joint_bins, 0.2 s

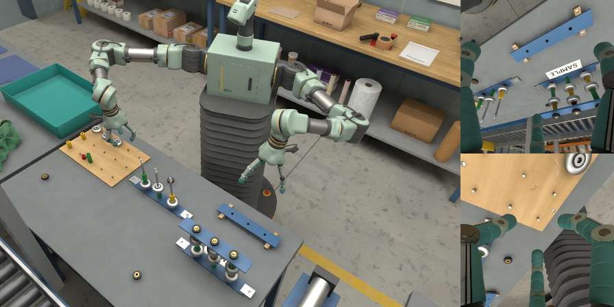R joints 103 79 -105 112 -118 111 20, 363 -428 132, -13 6 -99, -91 39 14, 60, tips 0 -38 146, 33 19 147, -32 19 146. L joints 91 43 -73 106 -125 117 91, 505 183 232, 13 -17 -98, 39 91 -11, 142, tips 0 82 147, 71 -41 147, -71 -41 147. Torso joints 351. Base. Camera 1323 220 1136, -70 -13 -70, -24 97 5

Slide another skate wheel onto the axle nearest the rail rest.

121 154 125 139 116 114 121 108 128 128 128 128 128 128 128 128 128 128 128 128 128 128 128 128 255 128 128 128 128 128 128 128 128 128 128 128 128 128
